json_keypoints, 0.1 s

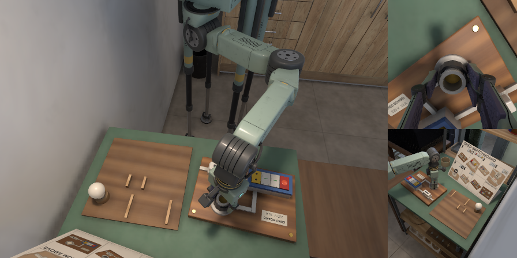R 713 330 841, 0 0 -100, -34 -94 0, 49. Base. Camera 947 376 1476, -52 -30 -80, -49 87 -1
{"arm": {"points": [713.1, 330.2, 961.0, 725.2, 362.6, 841.0, 701.5, 297.8, 841.0]}, "base": [0.0, 0.0, 0.000]}

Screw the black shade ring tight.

{"arm": {"points": [713.1, 330.0, 961.0, 724.1, 359.5, 841.0, 702.3, 300.3, 841.0]}, "base": [-0.2, 0.1, 0.000]}
